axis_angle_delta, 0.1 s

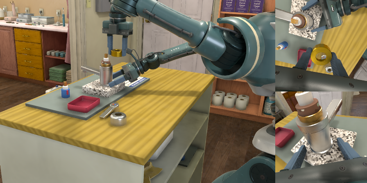R 601 266 57, 40 81 -44, 89 -45 0, 81. L 509 294 206, 1 0 -100, -86 -51 -1, 48. Base. Camera -461 952 442, 74 -59 -32, -61 -79 3

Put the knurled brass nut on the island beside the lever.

right position: -0.2 0.0 -1.2; rotation: -0.93 0.30 0.22 1.6
left position: -4.3 0.4 -2.8; rotation: -0.01 0.06 -1.00 8.5; gripper: 4.2
base: 0.0 0.0 0.0
